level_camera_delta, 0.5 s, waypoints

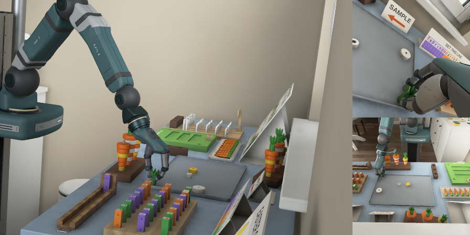R -17 480 1660, 0 100 0, 81 0 -58, 11, tips 15 33 125, 24 59 126, 7 60 126. Base. Camera 515, 2 18 98, 100 -10 0

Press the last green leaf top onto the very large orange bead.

R500500500500500500489t501511496i499495498m499494497
